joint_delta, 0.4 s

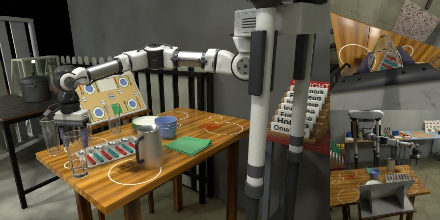R joints -19 97 -103 70 -79 80 -35, 621 502 874, 0 0 -100, 85 52 0, 68. Torso joints 634. Base. Camera -231 838 1216, 71 -65 -27, -68 -73 -5

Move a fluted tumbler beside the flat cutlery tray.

R498491495498495493500518 B500500500
